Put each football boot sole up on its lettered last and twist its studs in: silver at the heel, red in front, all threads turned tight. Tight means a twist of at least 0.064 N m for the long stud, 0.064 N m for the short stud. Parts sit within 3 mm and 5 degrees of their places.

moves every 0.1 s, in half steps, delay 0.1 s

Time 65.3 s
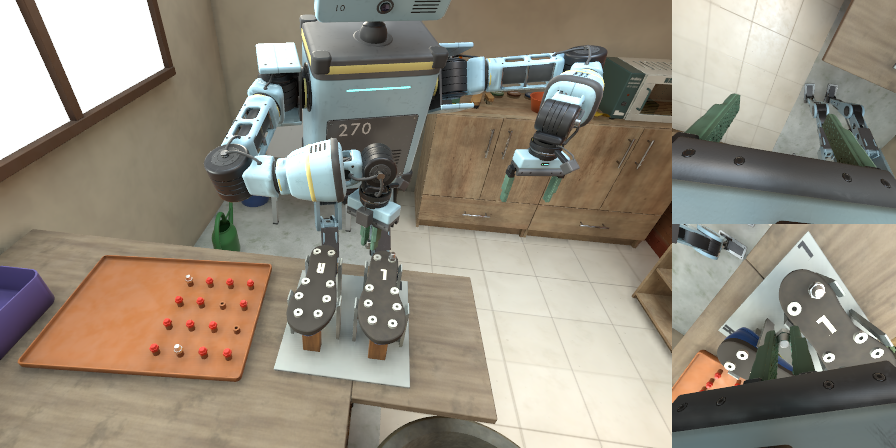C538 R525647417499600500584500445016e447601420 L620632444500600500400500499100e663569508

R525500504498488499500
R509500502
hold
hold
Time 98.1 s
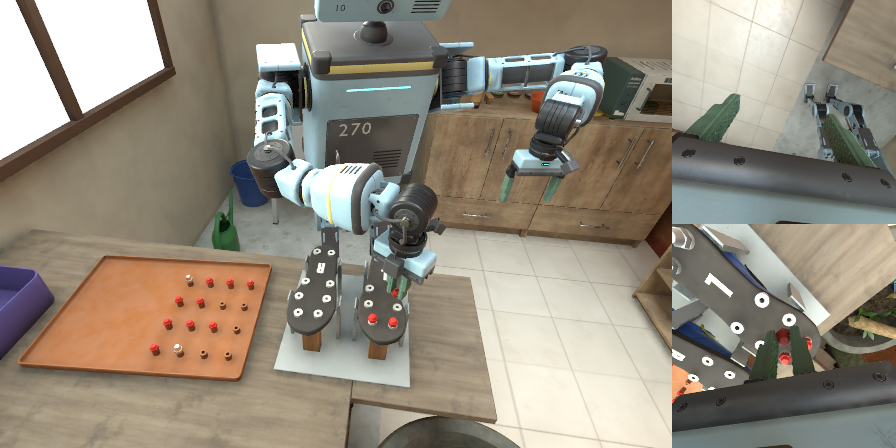C538 R535646378500600501578501438016e470597419 L620632444500600500400500499100e663569508

hold
R500500500498500499500
hold
hold
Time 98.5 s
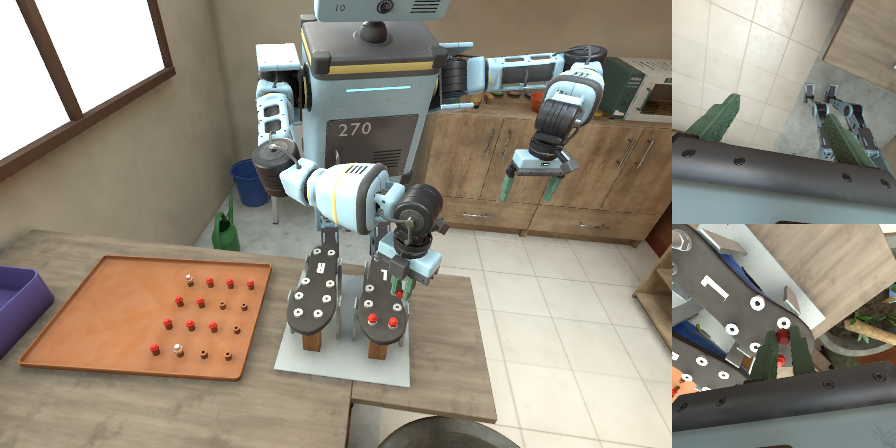C538 R535646378500600500579500438016e470597419 L620632444500600500400500499100e663569508

R498516499
R496532499502500501500e500508503
R496534499
R498524499
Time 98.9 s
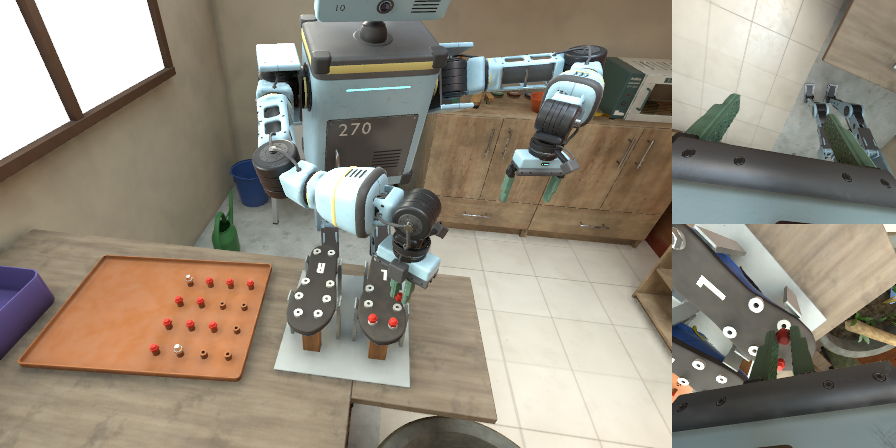C538 R534650377500600500579500438016e470598419 L620632444500600500400500499100e663569508

R500522500
R500516500500504500500
R500510500500530500500
R500504500497562500500
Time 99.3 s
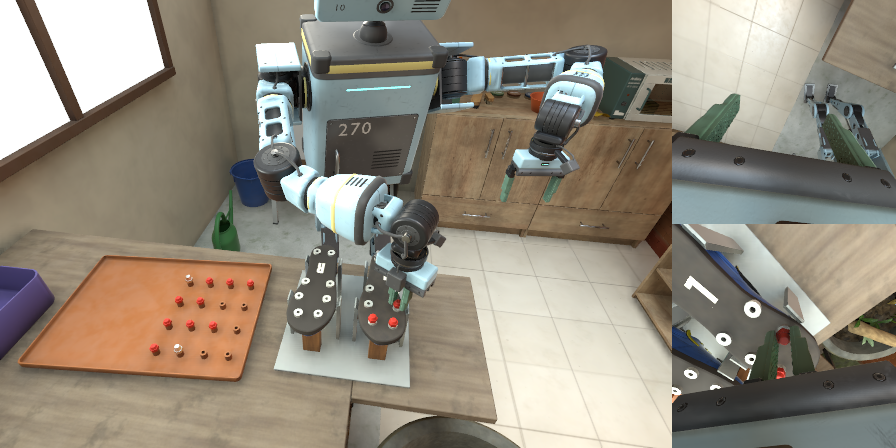C538 R534655377500600501572500431016e470601420 L620632444500600500400500499100e663569508

R500500500497586500500
R500500500500600500500
R500500500500604500500e504502501
R502500501499606502500
